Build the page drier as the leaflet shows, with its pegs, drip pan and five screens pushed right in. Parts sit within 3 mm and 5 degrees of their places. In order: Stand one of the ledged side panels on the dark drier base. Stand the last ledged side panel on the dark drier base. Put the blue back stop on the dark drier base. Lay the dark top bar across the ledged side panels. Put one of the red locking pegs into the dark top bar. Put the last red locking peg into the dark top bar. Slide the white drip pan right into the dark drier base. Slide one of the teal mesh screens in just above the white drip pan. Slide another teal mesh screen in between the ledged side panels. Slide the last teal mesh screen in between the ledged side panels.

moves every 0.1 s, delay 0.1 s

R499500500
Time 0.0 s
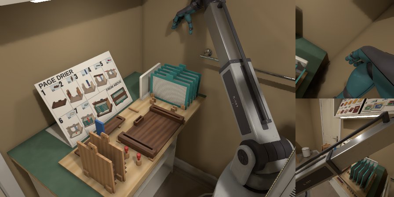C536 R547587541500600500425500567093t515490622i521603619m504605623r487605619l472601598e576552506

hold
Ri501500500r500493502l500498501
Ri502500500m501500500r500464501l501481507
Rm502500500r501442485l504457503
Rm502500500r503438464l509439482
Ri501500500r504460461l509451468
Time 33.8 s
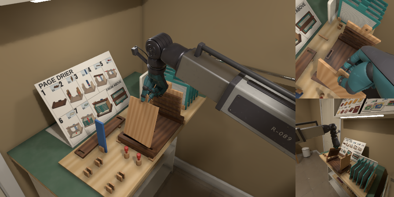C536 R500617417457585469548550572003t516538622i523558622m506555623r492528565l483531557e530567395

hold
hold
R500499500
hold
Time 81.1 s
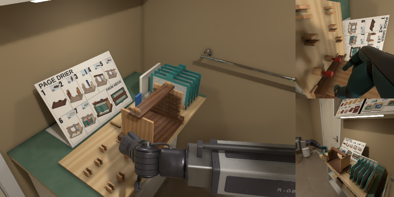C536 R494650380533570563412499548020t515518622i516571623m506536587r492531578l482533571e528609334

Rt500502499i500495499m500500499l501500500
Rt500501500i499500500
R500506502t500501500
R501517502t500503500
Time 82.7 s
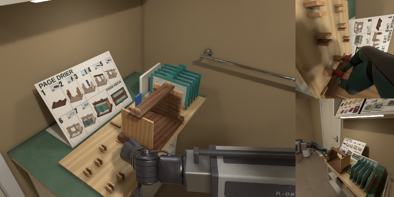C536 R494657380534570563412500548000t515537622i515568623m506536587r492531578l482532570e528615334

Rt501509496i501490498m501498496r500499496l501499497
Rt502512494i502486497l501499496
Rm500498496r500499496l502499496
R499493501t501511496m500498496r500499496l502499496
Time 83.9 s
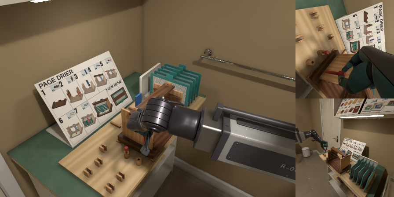C536 R505624383534588532416514553000t516539621i516565622m507532576r492528567l483530558e538576351

R538469552477506507500
R534480562479507509500m500500497r499500497
R529487568482507511500
R524491571484506513500
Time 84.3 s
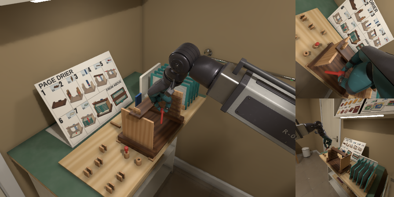C536 R519612403525597499419521554000t515539621i516565622m507532572r492528565l483531557e552564382

R521493571486506514500m500500498
R521493571486506515500
R522491570486506516500
R524491569486505518500
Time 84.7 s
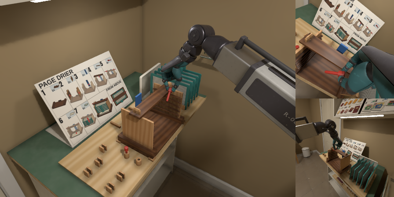C536 R527609428507597479419518556000t515539621i516565622m507532570r492528565l483531557e563563407

R525494568486505519500
R524505566485505520500
R519523561484504520500
R511535547485502519500
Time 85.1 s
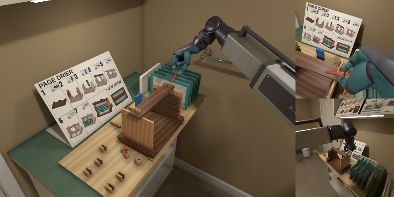C536 R536607455479589459419508559000t515540621i516565622m507532570r492528565l483531557e580567440

R503539528487501517500
R498530511491500512500
R498515503496500506500
hold
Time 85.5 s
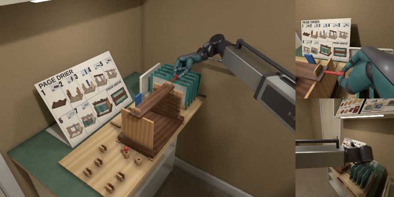C536 R538620469460572444419501559000t515540621i516565622m507532570r492528565l483531557e589588459

hold
hold
hold
R499500500
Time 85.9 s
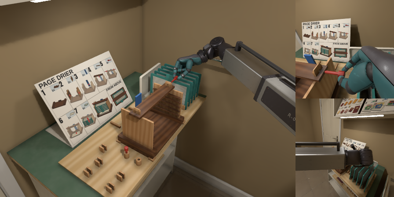C536 R538621469458571443419500559000t515540621i516565622m507532570r492528565l483531557e590590459

R498500499
hold
hold
hold
R498502499499501500500
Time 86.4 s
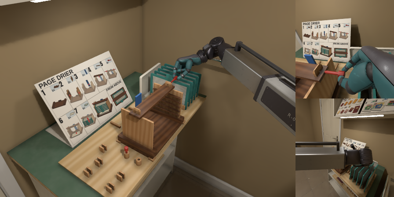C536 R537621468459571443419500559000t515540621i516565622m507532570r492528565l483531557e589589458

R497503497
R497503497
R499501499500501500500
hold
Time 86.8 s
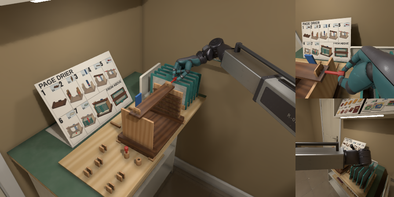C536 R536622467458571443420500560000t515540621i516565622m507532570r492528565l483531557e589590457

hold
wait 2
R499500499
R497500497
R496500496
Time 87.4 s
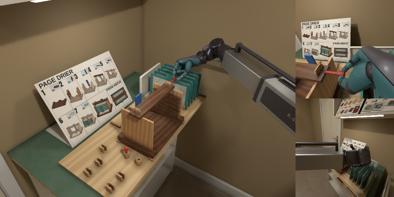C536 R536622467457571443420500560000t515540621i516565622m507532570r492528565l483531557e589590457

R496500496
R497500496
R497501496
R496501495
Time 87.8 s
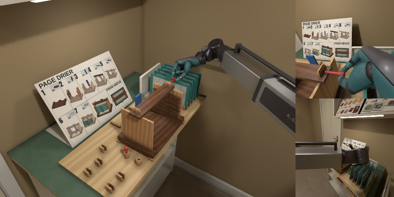C536 R535622465457571443420500560000t515540621i516565622m507532570r492528565l483531557e588590455

R496500495
R496500495
R497500496
R496500496
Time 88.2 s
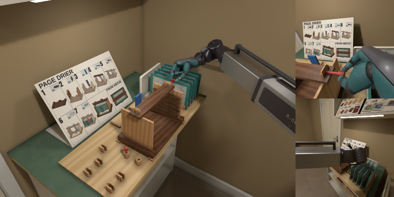C536 R534622463457571443420500560000t515540621i516565622m507532570r492528565l483531557e587590453

R496500496
R496500495
R497501495
R497501496
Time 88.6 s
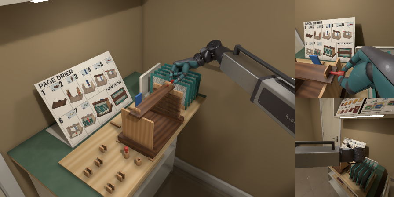C536 R532622461457571443420500560000t515540621i516565622m507532570r492528565l483531557e585590451

R497500496
R496500496
R496500495
R497500496
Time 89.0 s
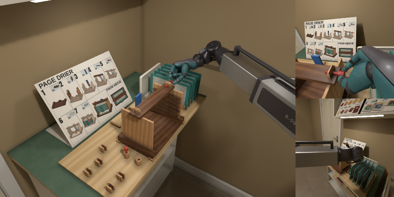C536 R531622459457571443420500560000t515540621i516565622m507532570r492528565l483531557e584591449

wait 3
Rt501505498i501495499r500500499
Rt500501500i500501500r500499500l501500500
Rt500499500r500500499l499500500
Rt500499500r500500499l499500500
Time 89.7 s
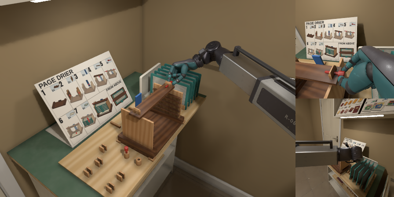C536 R530622458457571443420500560000t515539621i516566622m507532570r492528565l483531557e584591448

Rt500499500i500501500r500501500l500500501
Rt500499500l501500500
Rt500496500i500504500
Ri500503500
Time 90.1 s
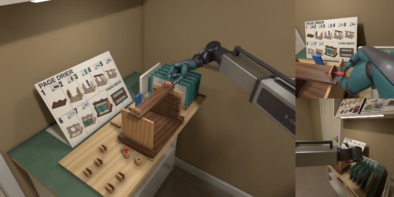C536 R530622458457571443420500560000t515538621i516568622m507532570r492529565l483531557e584591448

Rt500494500i500503500m500500503r500500503l500499504
Rt500491500i499502500m500502511r500501507l500499506
R503500506t500492501m500502509r500501506l500500506
R510498516501500499500t500494501l500502509
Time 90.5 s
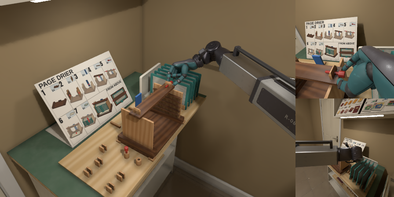C536 R530622458457571443420500560005t515531621i516571622m507532573r492529568l483530559e584591448

R507487516505500494500m500501503r499502506
R495469505512500487500i500499500m500501503r499502506
R475463486516499483500m499503507l500501505
R457473470516498484500i500498501
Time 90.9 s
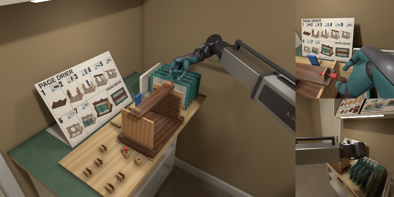C536 R532616463464578449420502560012t515526622i515572622m507534580r491531576l482532568e583582450

R446488460514498486500
R443500457513498487500
R443505457513498488500i500499500m500500501
R443506456513497489500
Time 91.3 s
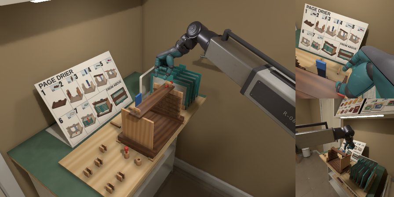C536 R510611447486594469420508559013t515525622i515570623m506537586r491532578l482532570e553568426

R444505455514497490500
R445505455514497491500
R447505453514497492500i500499500
R450508450515497492500
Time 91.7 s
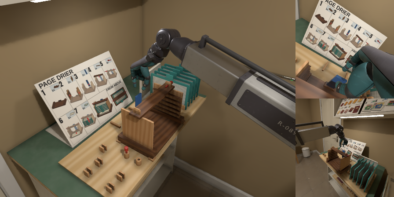C536 R488613429501599488418508557012t515526622i515570623m506537587r491532578l482532570e528567403

R457515447515497492500
R467524445515497492500
R481534446514497493500
R496543449513497493500t500501500
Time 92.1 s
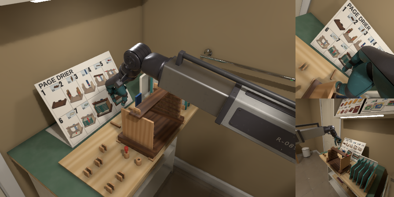C536 R473619410511599507417506556012t515525622i515569623m506537587r491532578l482532570e514572382

R510549456511498494500
R519553465509499496500
R523549478507500498500
R521541490505501500500
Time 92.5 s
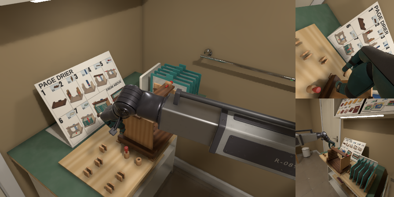C536 R476641390519595525416503554011t515526622i515569623m506537587r491532578l482532570e517595356

R515527498503502501500
R507512501
hold
hold
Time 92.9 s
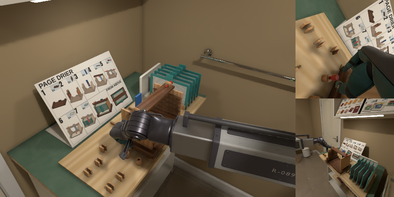C536 R481650389519594529417500556011t515526622i515569623m506537587r491532578l482532570e521601354

hold
hold
R501500502
R502500503
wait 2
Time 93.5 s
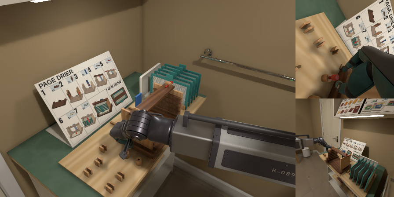C536 R482650389519594529417500556011t515526622i515569623m506537587r491532578l482532570e521601354

hold
R501512502
R502522502t500502500i500497500
R501518502t500505500i501493499
